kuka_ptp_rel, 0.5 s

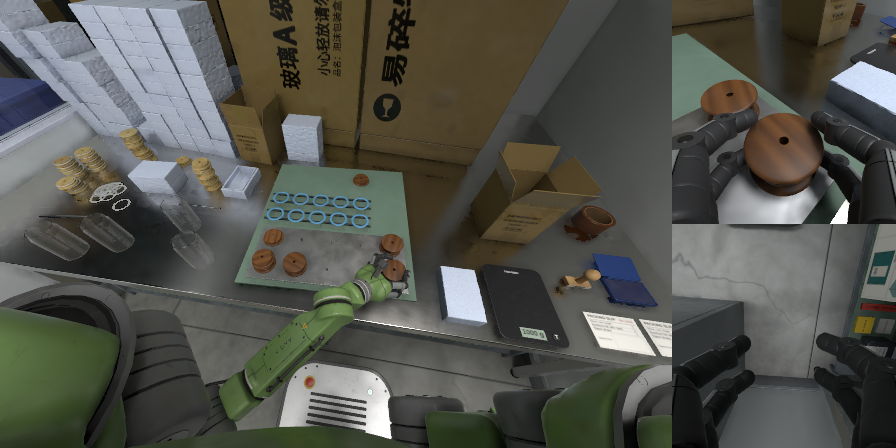R joints 84 -28 42 86 43 -124 -45, 111 -498 613, 0 0 -100, 100 8 0, 57, tips 18 -37 147, 18 37 147, -18 37 147, -18 -37 147. L joints -43 -45 52 100 13 -50 103, 417 -121 815, 65 -62 -44, -69 -72 -1, 46, tips 18 31 147, 18 -31 147, -18 -34 147, -18 33 147. Torso joints 566. Base. Camera 105 9 1406, 61 8 -79, 13 -99 0

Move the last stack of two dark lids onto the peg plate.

R: GRIP(57.5)
L: PTP_REL {A1 0.02, A2 0.19, A3 -1.20, A4 -0.73, A5 -0.56, A6 2.07, A7 -0.63}
L: GRIP(53.3)
L: SET_thumb({thumb_x 0.0, thumb_y 6.2, thumb_z -0.1})
L: SET_index({index_x 0.0, index_y -5.9, index_z -0.4})
L: SET_middle({middle_x 0.0, middle_y -2.1, middle_z 1.0})
L: SET_ring({ring_x 0.0, ring_y 3.8, ring_z 1.0})
